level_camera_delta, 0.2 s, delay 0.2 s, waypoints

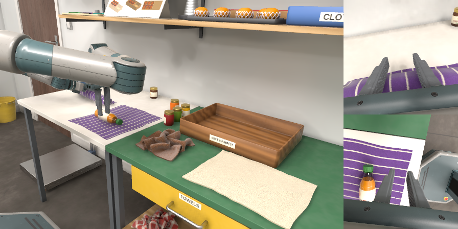R -291 417 1097, 0 100 0, -65 0 -76, 28. L -477 477 1662, 62 34 70, 75 0 -67, 56. Base. Camera 529, 1 36 93, 100 -3 0

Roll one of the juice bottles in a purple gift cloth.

R501500500 L516505517500501499500 B500500500
